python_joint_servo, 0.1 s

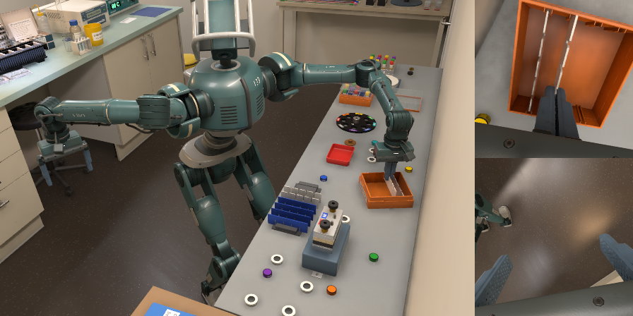R joints 121 27 69 110 62 86 40, 57 -590 192, 0 0 -100, 0 -100 0, 110. L joints 97 44 -102 80 97 -85 -1, 539 278 59, -2 1 -100, -59 -81 0, 1. Torso joints 344. Base. Camera 1226 -757 915, -70 46 -55, 57 82 -5
right.servo_j([2.112, 0.464, 1.211, 1.916, 1.088, 1.495, 0.692])
right.gripper.move(0.110)
left.servo_j([1.701, 0.765, -1.784, 1.388, 1.687, -1.487, -0.021])
left.gripper.move(0.001)
torso.move(0.344)
base.move(0.000, 0.000, 0.000)

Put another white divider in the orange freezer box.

left.servo_j([1.690, 0.765, -1.785, 1.388, 1.681, -1.477, -0.020])
left.gripper.move(0.000)
